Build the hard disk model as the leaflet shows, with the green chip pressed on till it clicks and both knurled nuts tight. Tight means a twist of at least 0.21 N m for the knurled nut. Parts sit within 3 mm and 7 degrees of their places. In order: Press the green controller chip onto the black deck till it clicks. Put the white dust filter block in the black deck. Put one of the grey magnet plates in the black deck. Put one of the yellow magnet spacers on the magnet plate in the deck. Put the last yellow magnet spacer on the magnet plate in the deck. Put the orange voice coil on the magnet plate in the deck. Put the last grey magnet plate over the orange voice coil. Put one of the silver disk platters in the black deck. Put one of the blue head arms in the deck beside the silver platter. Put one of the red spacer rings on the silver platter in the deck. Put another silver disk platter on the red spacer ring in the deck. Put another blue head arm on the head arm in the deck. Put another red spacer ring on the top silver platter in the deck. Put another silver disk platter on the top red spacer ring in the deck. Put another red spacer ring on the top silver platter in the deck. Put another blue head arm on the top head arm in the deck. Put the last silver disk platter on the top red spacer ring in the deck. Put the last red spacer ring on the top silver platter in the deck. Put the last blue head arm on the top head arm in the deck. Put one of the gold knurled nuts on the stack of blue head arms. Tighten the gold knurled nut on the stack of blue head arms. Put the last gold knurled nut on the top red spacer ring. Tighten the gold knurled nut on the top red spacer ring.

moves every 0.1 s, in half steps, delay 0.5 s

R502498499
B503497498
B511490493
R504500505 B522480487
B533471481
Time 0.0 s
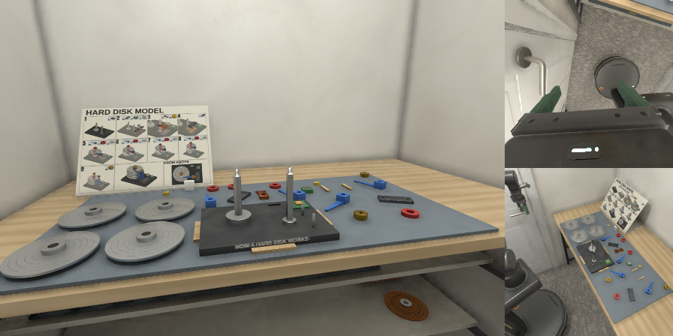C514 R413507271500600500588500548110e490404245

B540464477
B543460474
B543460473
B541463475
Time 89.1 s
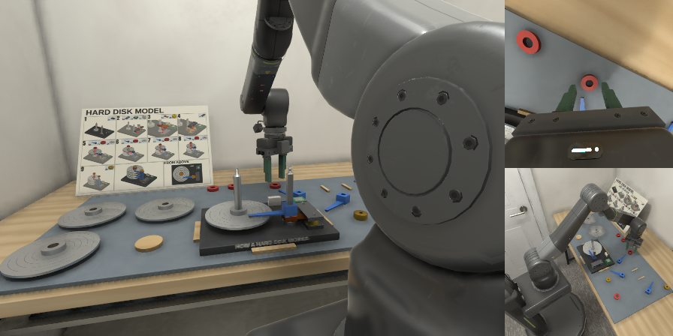C514 R518558442500600500577500564047e518440370

hold
R501508496
R501518496
R501522498
R499516498
R499506498
hold
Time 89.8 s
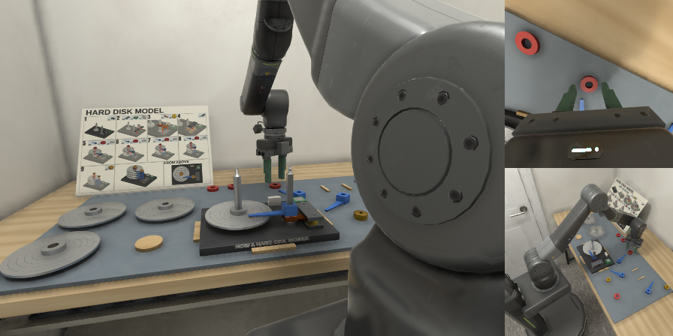C514 R518559442500600500576500565047e518440371

hold
R499498498499500498479
hold
R499500498500500500500
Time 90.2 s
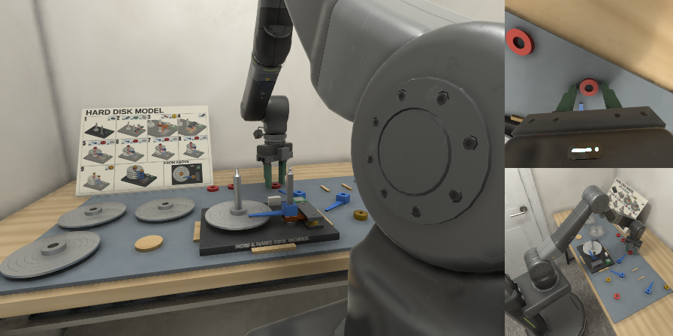C514 R518563441500600500576500565047e518442372

hold
hold
hold
R498486492
R495466483
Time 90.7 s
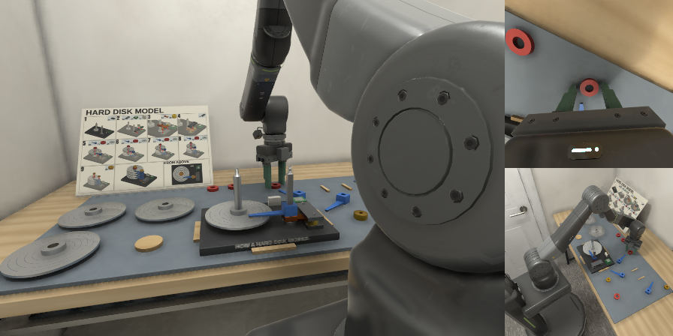C514 R518563441501600500576500565047e517443372

R485446463500498500500
R475436434500494500500
R468432414500490500500
R462432402500486500500
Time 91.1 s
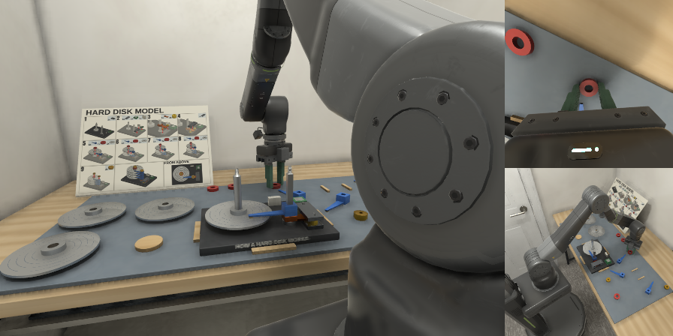C514 R518563441500600500576500564035e517442371

R461436399500484500500
R461438399498484501500
R461442397498486501500
R458444395498486501500
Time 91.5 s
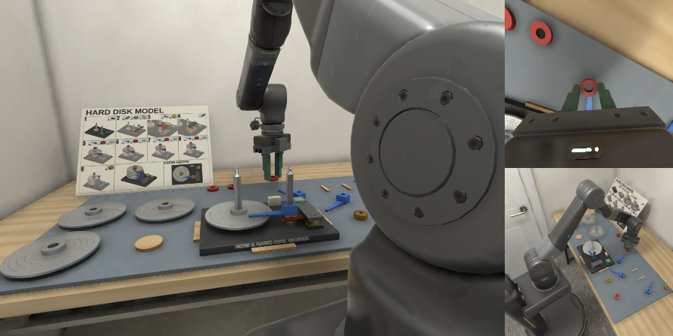C514 R514551431500600500574500567035e516429359

R458450395500486500500
R461456399499486498500
R466468408498490499500
R472480421498494501500
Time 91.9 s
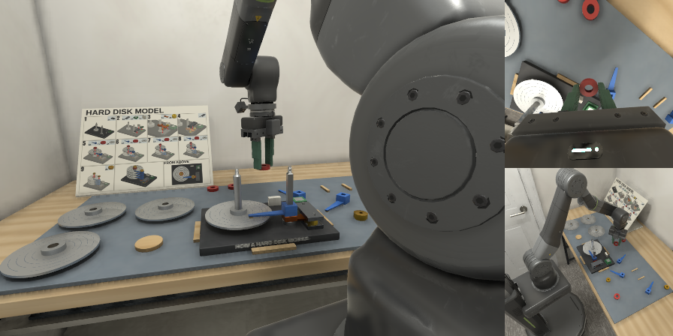C514 R506538410500600500566499575035e516415339

R478496442
R486510464
R493514481
hold
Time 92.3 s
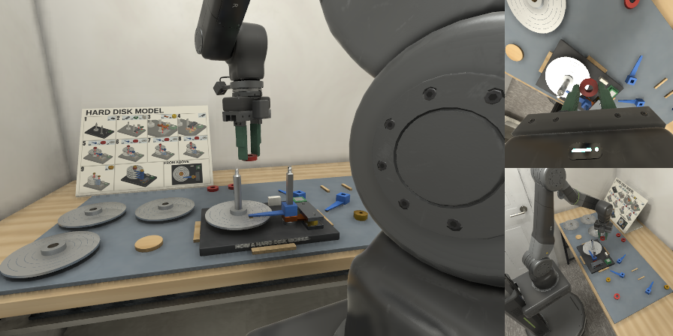C514 R498528388501600501559499581035e517406320

hold
hold
hold
hold
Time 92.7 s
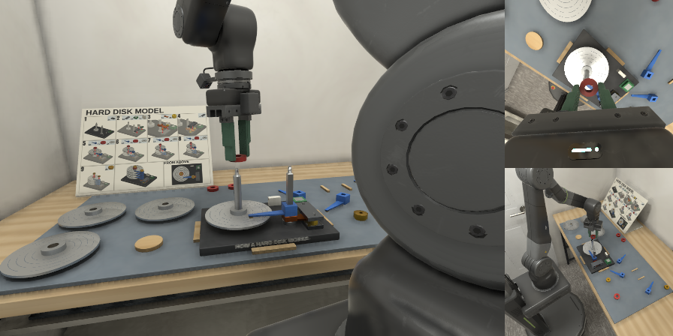C514 R494528377501600500557499582035e518404315

R502500499
hold
R502500499
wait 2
R499516498
R499532498
R499532498
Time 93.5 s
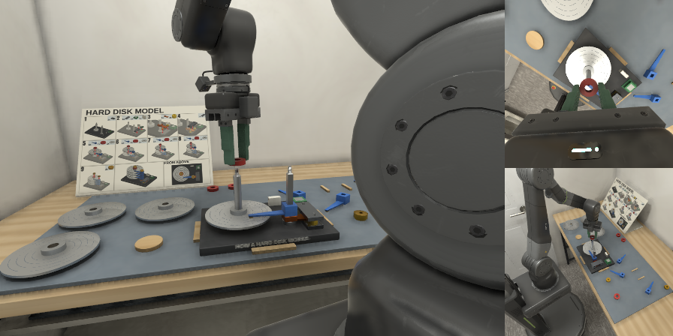C514 R494528376501600500557499582035e517404315

R501528498501500502500
R501538498
R502552499
R500562500
R500562500
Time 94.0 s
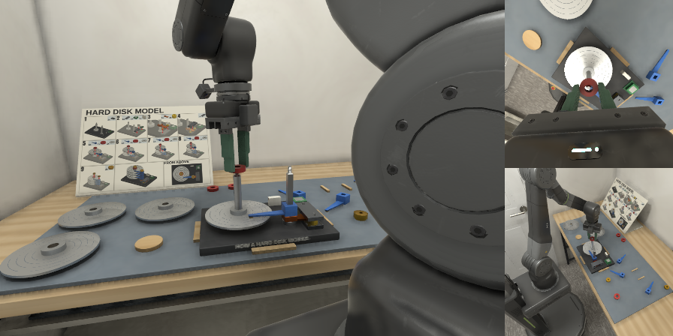C514 R494533376501600500557500582035e515406318

R501550498
R501534498
R501516498
hold
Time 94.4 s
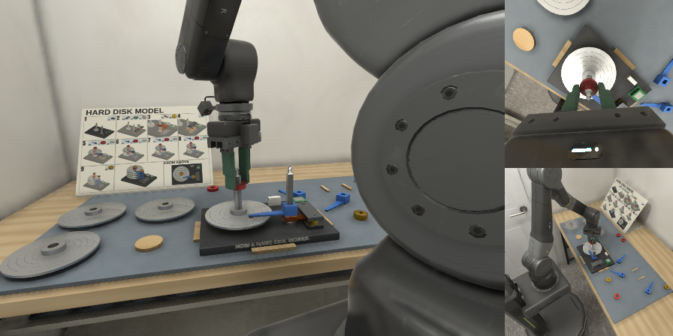C514 R494544376500600500557500582034e510410326

hold
R502500499500500500515
R502500499500500500513
hold
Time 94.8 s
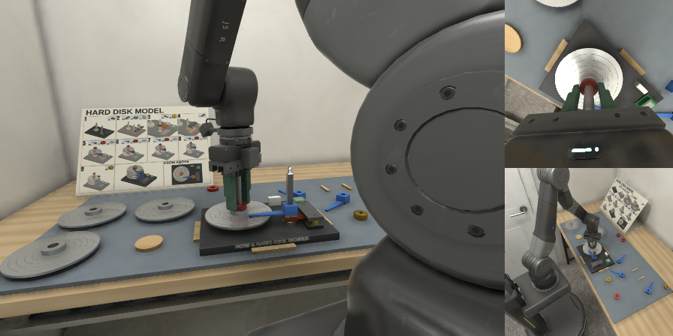C514 R494552376500600500557500582034e506413331

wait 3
R499486498
R499466498
R494440502
R483418507
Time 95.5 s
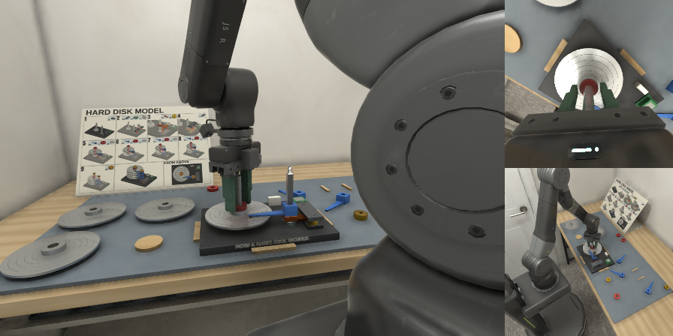C514 R494552376500600500557500582047e506413331

R462420519
R432442533
R410476544
R403508548
